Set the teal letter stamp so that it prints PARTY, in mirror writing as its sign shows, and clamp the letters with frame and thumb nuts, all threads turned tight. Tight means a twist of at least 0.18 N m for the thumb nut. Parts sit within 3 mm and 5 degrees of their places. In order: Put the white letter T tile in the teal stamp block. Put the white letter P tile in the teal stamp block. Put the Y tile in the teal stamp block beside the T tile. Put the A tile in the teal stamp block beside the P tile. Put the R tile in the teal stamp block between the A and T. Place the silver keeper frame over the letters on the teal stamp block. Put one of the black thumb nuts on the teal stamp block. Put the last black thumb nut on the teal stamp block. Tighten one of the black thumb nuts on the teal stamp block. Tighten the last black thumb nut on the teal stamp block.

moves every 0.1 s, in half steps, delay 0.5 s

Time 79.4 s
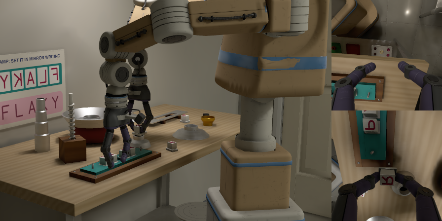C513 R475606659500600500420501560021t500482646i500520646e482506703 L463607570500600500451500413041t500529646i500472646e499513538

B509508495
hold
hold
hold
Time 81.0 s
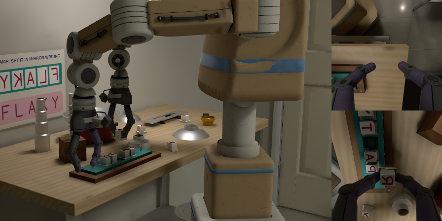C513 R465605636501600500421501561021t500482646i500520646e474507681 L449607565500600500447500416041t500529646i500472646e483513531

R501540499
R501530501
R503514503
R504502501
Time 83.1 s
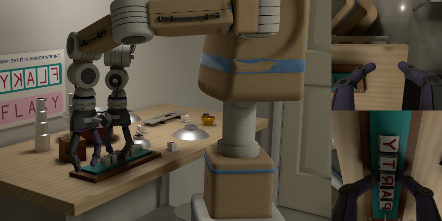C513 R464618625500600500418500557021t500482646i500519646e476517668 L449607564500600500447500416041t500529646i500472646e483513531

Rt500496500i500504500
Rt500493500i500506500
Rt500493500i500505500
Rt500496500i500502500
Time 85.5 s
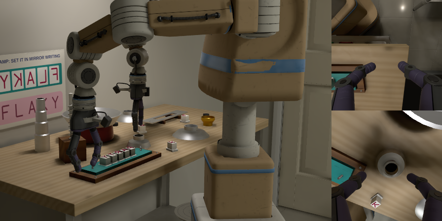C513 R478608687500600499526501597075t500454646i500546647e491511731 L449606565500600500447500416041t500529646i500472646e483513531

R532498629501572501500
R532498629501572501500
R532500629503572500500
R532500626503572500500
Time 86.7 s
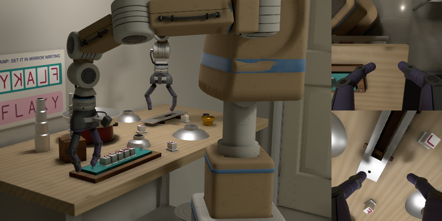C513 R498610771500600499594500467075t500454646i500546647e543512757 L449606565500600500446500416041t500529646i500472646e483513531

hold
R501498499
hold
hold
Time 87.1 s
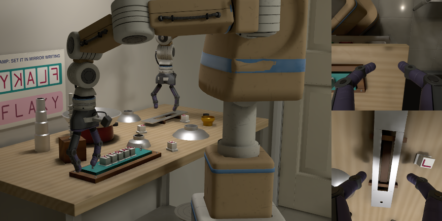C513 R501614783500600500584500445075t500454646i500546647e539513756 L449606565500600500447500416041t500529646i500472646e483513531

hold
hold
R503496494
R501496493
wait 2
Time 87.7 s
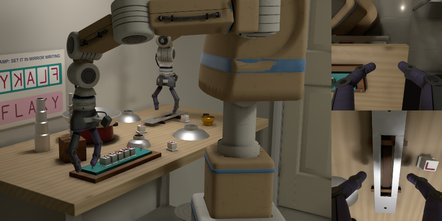C513 R501615784500600501582501443075t500454646i500546647e538513756 L449606565500600500447500416041t500529646i500472646e483513531

hold
R503512500
R501528501499498499500t500505500i500495500
R501532501
R503526500
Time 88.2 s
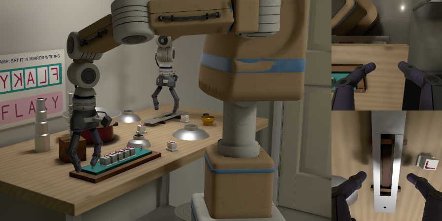C513 R501615783500600501582501443075t500454646i500546647e538513756 L449606565500600500447500416041t500529646i500472646e483513531

R504514498t500504500i500495500
Rt500505500i500495500
Ri500495500
Rt500505500i500495500
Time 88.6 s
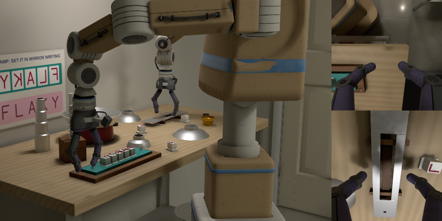C513 R501620783501600500583499444069t500457646i500543647e534515756 L449606565500600500447500416041t500529646i500472646e483513531

Rt500500499i500495500
Rt500503499i500496499
R503494497t500510498i500486497
R501482496t500518497i500477494
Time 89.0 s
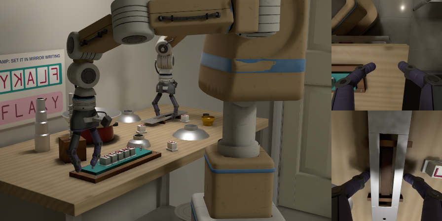C513 R501622784500600500583500443059t500462646i500538647e533515755 L449606565500600500447500416041t500529646i500472646e483513531

R501470493t500519496i500474493
R500468479t500520496i500472493
R498472460501500501500
R494476435
R490478416500500503500
R488480397500500503500
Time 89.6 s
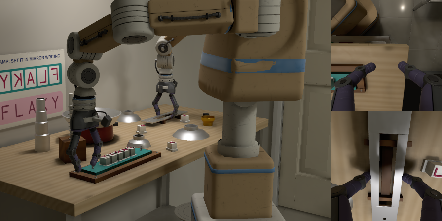C513 R501620783500600500583500444054t500464646i500535646e535514756 L449606565500600500446500416041t500529646i500472646e483513531

R487480383500500503500
R485482373500500503500
R482484368500500503500
R481486372500500503500
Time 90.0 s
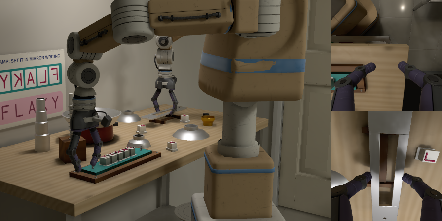C513 R499616773499600501583501444054t500465646i500535646e542512757 L449606565500600500447500416041t500529646i500472646e483513531

R480488371
R477490374501500501500
R474490371501500501500e381506465
R471492368500500503500
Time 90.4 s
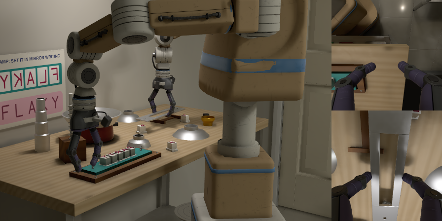C513 R496613749497600503582504443054t500465646i500535646e541512757 L449606565500600500446500416041t500529646i500472646e483513531

R470492373500502503500
R470494373500502503500
R468494374
R468496371500500503500e387496381
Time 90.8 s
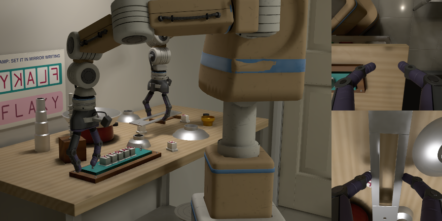C513 R491611722495600504582506444054t500465646i500535646e522514752 L449606565500600500447500416041t500529646i500472646e483513531

R468496371e400486363
R468494371500500503500e420484359
R470494373501500501500e439486361
R468492374502500504500e457490366
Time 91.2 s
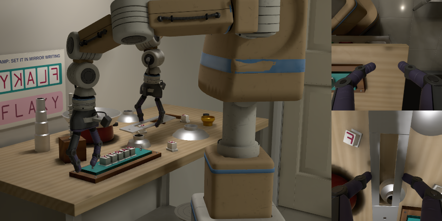C513 R484610696493600505582509443054t500465646i500535646e496516735 L449606565500600500447500416041t500529646i500472646e483513531

R468492374e474500368
R473494378500500503500e487506377
R475496385500500503500e497496378
R477496401e505488391
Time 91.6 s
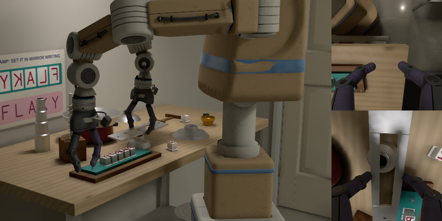C513 R477610670492599506582510443054t500465646i500535646e478513707 L449606565500600500447500416041t500529646i500472646e483513531

R479496419500498503500e510492415
R484500434
R491504454
R496512472499500501500
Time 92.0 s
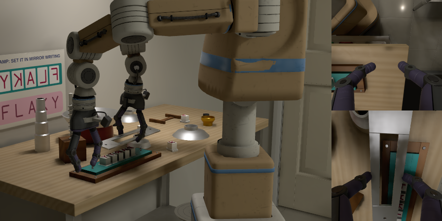C513 R469610641490599508581513443054t500465646i500536646e474513680 L449607565500600500446500416041t500529646i500472646e483513531

R498516490
R500510500
hold
hold
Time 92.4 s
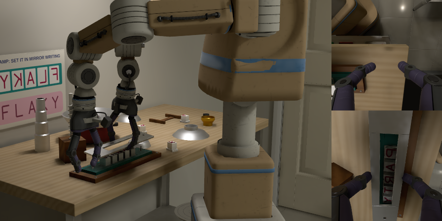C513 R466610627489599509582514444054t500465646i500536646e476513665 L449607564500600500446500416041t500529646i500472646e483513531

R503496503500500503500
hold
hold
hold
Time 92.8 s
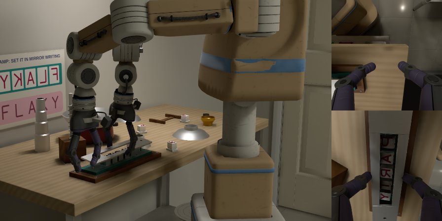C513 R465613625489599508582514444054t500465646i500536646e477515663 L449607564500600500447500416041t500529646i500472646e483513531

hold
R503498503
R503498506
hold
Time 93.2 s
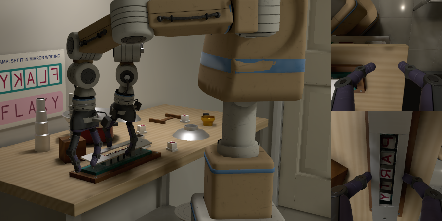C513 R465613625488599508581515444054t500465646i500536646e477515663 L449607564500600500447500416041t500529646i500472646e483513531

hold
hold
hold
R501500501501500501500
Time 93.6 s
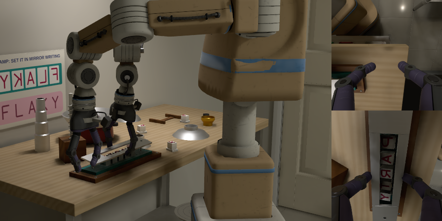C513 R465613625488599508581515444054t500465646i500536646e477515663 L449607564500600500447500416041t500529646i500472646e483513531

R501502501502502504500
R503504500
R501502501
R500500503
R499498504
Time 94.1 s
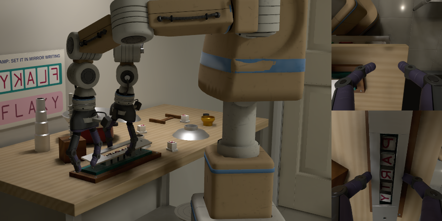C513 R465614625487599509581515444054t500465646i500536646e477515663 L449607564500600500447500416041t500529646i500472646e483513531

R499498504496500496500
R499496504492500490500
R497498506488498484500
R499500504486500482500
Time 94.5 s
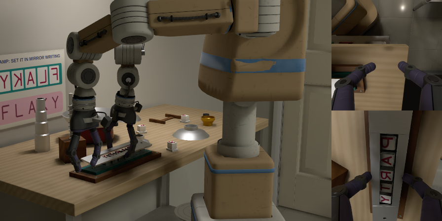C513 R465615625486599509581517443054t500465646i500536646e477516663 L449607564500600500447500416041t500529646i500472646e483513531

R500500503491500486500
R503498500494500492500
hold
hold
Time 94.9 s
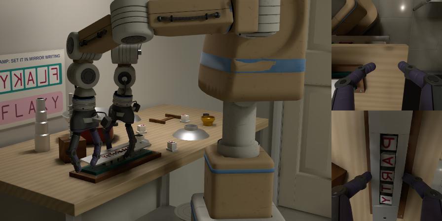C513 R464615626493600505582509443054t500465646i500536646e476516667 L449607564500600500446500416041t500529646i500472646e483513531

hold
R503498503
R503500503
R503502503
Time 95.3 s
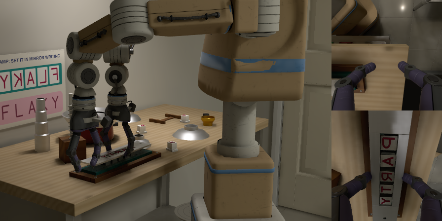C513 R464616626500600499582500443054t500465646i500536646e476517670 L449607564500600500447500416041t500529646i500472646e483513531

hold
R503500500
R503500500
R503500503
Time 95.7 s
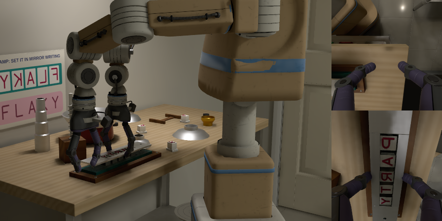C513 R464616626500600499582500443054t500465646i500536646e476517671 L449607564500600500447500416041t500529646i500472646e483513531

R503500503
R501502501
R503504500
R503506500
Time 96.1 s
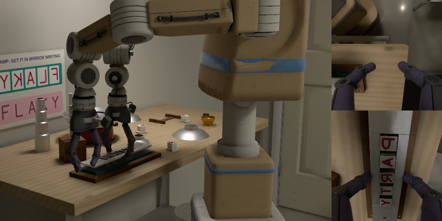C513 R464617626500600499582500443054t500465646i500536646e476518670 L449607564500600500447500416041t500529646i500472646e483513531

R501506501
R501504501
hold
hold
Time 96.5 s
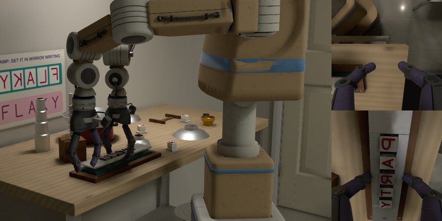C513 R464618626500600499582500443054t500465646i500536646e476519670 L449607564500600500446500416041t500529646i500472646e483513531

R503496503
Rt500516496i500475494
Rt500507499i500489499
Rt500499500i500501500
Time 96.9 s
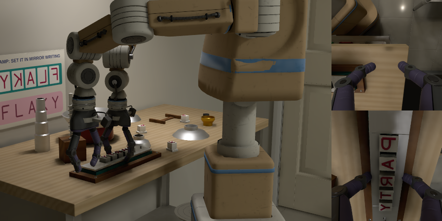C513 R464620626500600499582500443054t500465646i500536646e476520670 L449607564500600500447500416041t500529646i500472646e483513531

Rt500497500i500503500
Rt500495500i500504500
Rt500491500i500508500
Rt500493500i500506500
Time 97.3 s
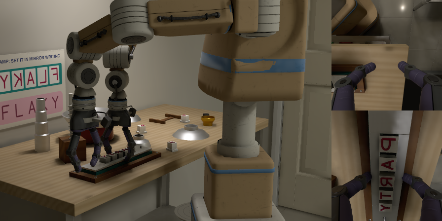C513 R464619626500600499582500443054t500465646i500536647e476520670 L449607564500600500447500416041t500529646i500472646e483513531

Rt500496500
Rt500504500i500496500
R501482501t500512500i500488500
R503464503t500512500
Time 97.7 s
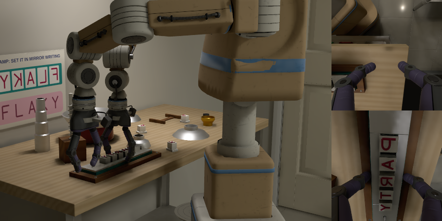C513 R464619626500600499582500443065t500459646i500540647e476520670 L449607564500600500447500416041t500529646i500472646e483513531

R505448513t500511500i500488500
R508440526500498500500t500504499i500493499
R515442552500496500500t500502500i500497500
R524452578t500505499i500493498e494460578
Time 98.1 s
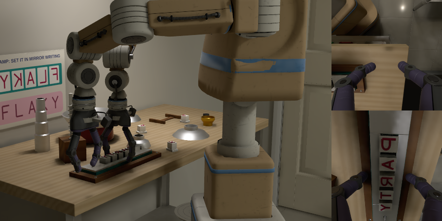C513 R464617626500600499582500443058t500463646i500538647e476519670 L449607564500600500447500416041t500529646i500472646e483513531

R529468599500496500500t500501500i500499500e499468596
R533482619501496499500t500504499i500492498e507478612
R535492629501494499500t500499501i500502501e519490622
R532496632e532492626
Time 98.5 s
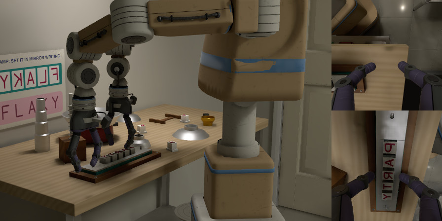C513 R466607632499600499583500444043t500469646i500529646e474511678 L449607564500600500446500416041t500529646i500472646e483513531

R530500630501496499500e544498621
R526502629501494499500t500499500e555496612
R523502629
R518502629503496500500
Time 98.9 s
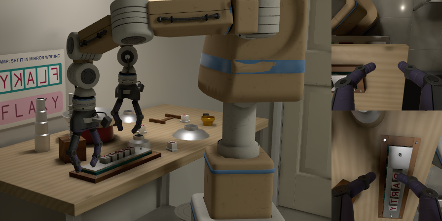C513 R472603655499600499584500446035t500473645i500524645e476506701 L449606565500600500447500416041t500529646i500472646e483513531

R515504630503496500500
R510504628501496499500
R508504631500496500500
R505504631501494501500
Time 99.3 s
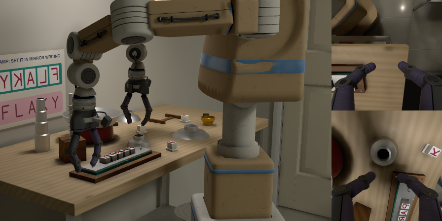C513 R477603682499600499586500449041t500471646i500528647e488505727 L449606565500600500447500416041t500529646i500472646e483513531

R501506630503494500500
R496508632503494500500
R494508629
R491508629503496503500
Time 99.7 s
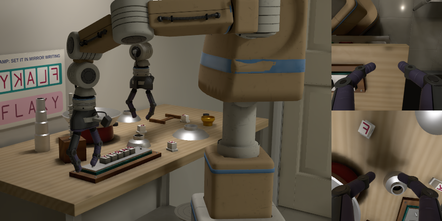C513 R479605710500600499588499452041t500471646i500528647e509507746 L449606565500600500447500416041t500529646i500472646e483513531

R489510625504494501500
R487510615504494501500
R488510600
R487510583501496501500
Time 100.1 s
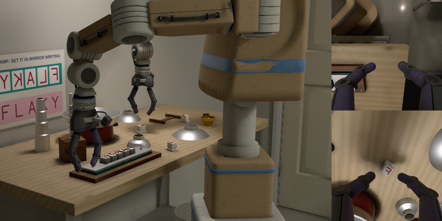C513 R478608741500600499589499455041t500471646i500528647e522509753 L449606565500600500447500416041t500529646i500472646e483513531

R491510557
R495510536e475520486
R499506516
hold
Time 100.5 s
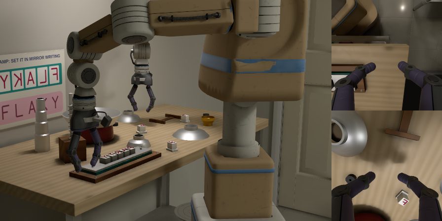C513 R476611765500600499591500458041t500471646i500528647e521511752 L449606565500600500447500416041t500529646i500472646e483513531

R501496499
hold
hold
B503502508
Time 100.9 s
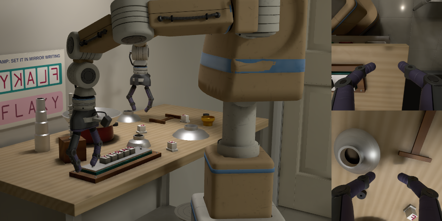C513 R475613772500600500591500459041t500471646i500528647e517514750 L449606565500600500447500416041t500529646i500472646e483513531

B507506524
B512511542
B515514553
B516514555
B514512546
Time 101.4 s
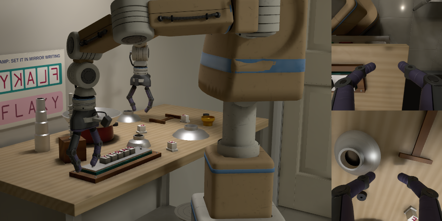C513 R471613771499600500592501460041t500471646i500528647e515514750 L449606563500600500448500415041t500529646i500472646e484513530

B509508531
hold
hold
hold
